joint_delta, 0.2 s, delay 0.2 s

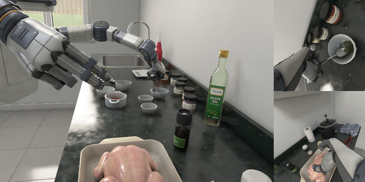R joints 110 73 -87 100 73 -58 92, 557 -291 285, 50 56 -66, 74 -68 -1, 59, tips 14 10 124, 24 83 126, 7 83 125, -10 40 66, -21 39 59. L joints 101 39 -118 60 -114 82 -130, 540 402 69, -40 36 -84, -80 -59 13, 0, tips 17 -38 106, 19 -56 107, 7 -44 66, -10 -42 59, -21 -41 53. Torso joints 568. Camera 731 -617 388, -25 91 -35, 96 27 3

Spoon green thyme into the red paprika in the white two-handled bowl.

R500500500500500500500499t500500500i500500500m500501500r500500500l501500500 L488547532528525437523500t502497498i500503499m500500500r500500500l500500501
